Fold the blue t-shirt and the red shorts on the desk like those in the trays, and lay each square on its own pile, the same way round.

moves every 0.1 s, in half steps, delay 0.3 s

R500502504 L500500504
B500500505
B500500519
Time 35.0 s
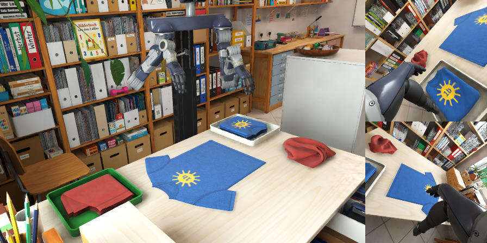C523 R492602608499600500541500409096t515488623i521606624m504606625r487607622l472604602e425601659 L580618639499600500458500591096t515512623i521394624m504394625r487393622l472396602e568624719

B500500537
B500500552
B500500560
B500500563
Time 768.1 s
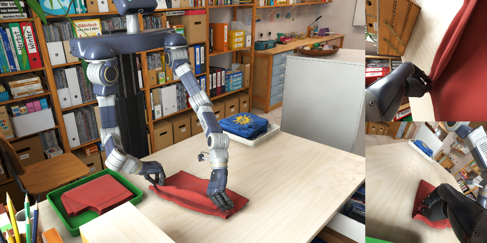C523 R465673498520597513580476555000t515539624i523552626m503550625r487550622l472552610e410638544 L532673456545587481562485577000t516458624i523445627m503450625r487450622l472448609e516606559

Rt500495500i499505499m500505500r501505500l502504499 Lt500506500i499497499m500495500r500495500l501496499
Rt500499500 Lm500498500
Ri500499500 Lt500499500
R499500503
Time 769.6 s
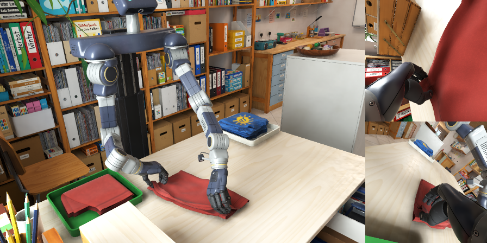C523 R465673498518598512581478555026t515526624i521567625m504567625r488568622l473570609e410638544 L532673455545587480562486577026t515474624i521433625m504432625r487432622l473430609e516606558

R484484483492500511500e478498476 L472484495493506508500
R491470487495502507500 L471470502495504507500
R494458489497504504500 L473458510497504506500
R501456493498504501500 L480456518498502508500
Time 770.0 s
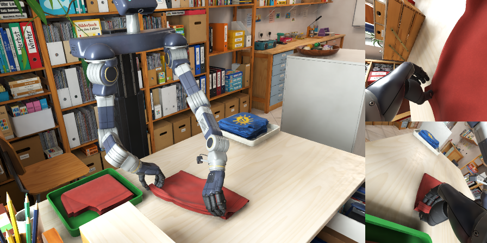C523 R460673493506600505582492556026t515526624i521567625m504567625r488568622l473570609e407638541 L526673452538588472567495574027t515474624i521433625m504432625r487432622l473430609e514606557

R506458494500506500500 L489460522499500507500
R509460495500508500500 L498462526501498506500
R512460498501508497500 L502462529502496508500e520514525
R516460500501510497500 L506464533502494508500e521514527
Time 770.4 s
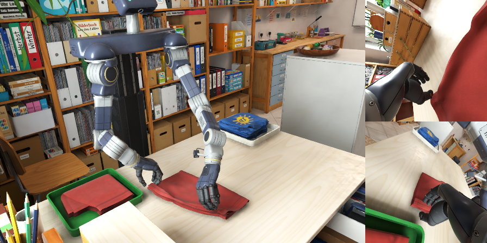C523 R459666490503600502584496555026t515526624i521567625m504567625r488568622l473570609e404637535 L521666452533589469569500572026t515474624i521433625m504432625r487432622l473430609e516610562

R519462501501510497500 L510464536502492508500
R517468502503508496500 L513472532503494505500
R514478504503506496500 L511478524502496504500
R508488502501504497500 L507490512
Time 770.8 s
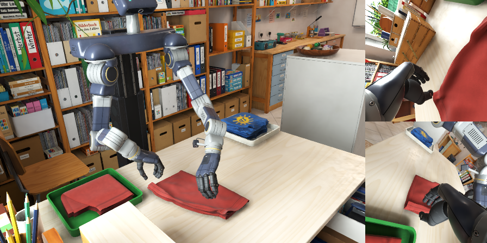C523 R461658489504600502586495550026t515526624i521567625m504567625r488568622l473570609e402637531 L520658457528591470567503574026t515474624i521433625m504432625r487432622l473430609e520614568

L501496506501498502500
hold
hold
R504498503498504501500t500496500i500504500m500505500r500504500l500505500 L508496511499502503500
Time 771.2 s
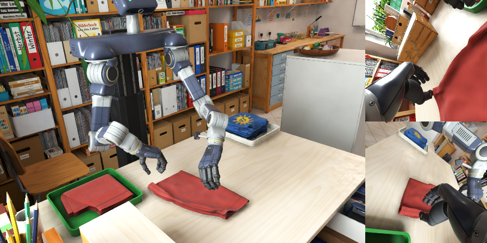C523 R465652489506600503589493545026t515526624i521567625m504567625r488568622l473570609e401636528 L522653463526592472564505577026t515474624i521433625m504432625r487432622l473430609e521616572

R507498501498510501500t500487500i500513500m500513500r500511500l500513500 L519494522500504504500
R513496502500514500500t500480500i500520500m500519500r500518500l500517500 L530494534499504507500
R514494501500518500500t500481500i500519500m500517500r500515500l500515499 L535492545499506512500
R519494501498524501500m500512500r500513499 L543492554500506513500
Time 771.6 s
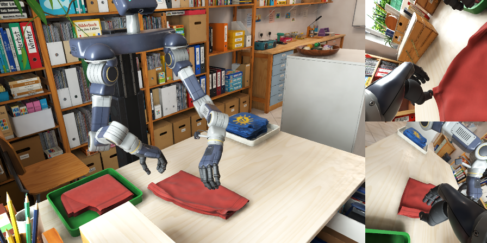C523 R465652489506600503590493543028t515525624i521568625m504568625r488569622l473571609e401636529 L523653464525593472564505577026t515474624i521433625m504432625r487432622l473430609e522617572

R523494501498528501500l500505498 L546490560500508513500
R526496502499528503500t500498500l500503499 L543494559501508515500
R529498503499530503500 L541494555501506515500
R529500503500530500500 L535498552500506513500
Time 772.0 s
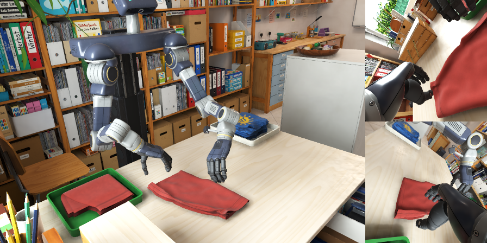C523 R468651489506600502594493533068t515505625i521589626m504588625r487587622l473590609e403637532 L529652471518594472566510574026t515474624i521433625m504432625r487432622l473430609e525619578

R529500503500530500500 L531500549499506512500
R530502502498530501500 L526500548499506512500
R533504503498532501500 L525502546499506512500
R534508504499532503500 L522504545501506511500
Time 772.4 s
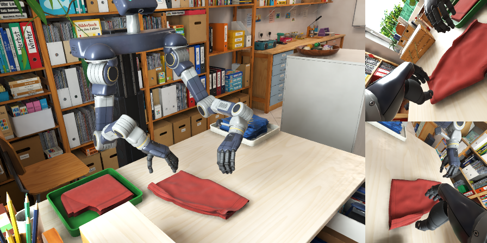C523 R474651489505600501599495509075t515502624i521592625m504592625r487592621l472593608e406638536 L539650485505596471569518571026t515474624i521433625m504432625r487432622l473430609e527621585

R536510503499532503500 L519506544501506511500
R535512502500532500500 L518506542501504511500
R533512503500532500500 L517506541501504511500
R532512505501532502500 L516504542500504509500
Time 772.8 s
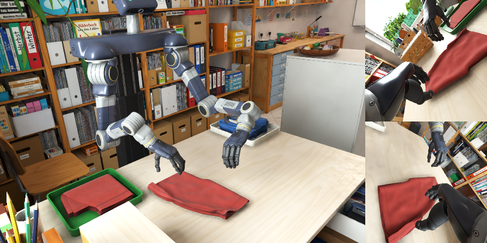C523 R481651489504600500599496488075t515502624i521592625m504592625r487592621l472593608e408638539 L543651493497595470570524568026t515474624i521433625m504432625r487432622l473430609e529622589

R531514504501532502500 L516504542500504509500
R531518504501532502500 L516506542501506511500
R530522505500532500500 L516506542501506511500
R529526503500532500500 L515506540503504510500
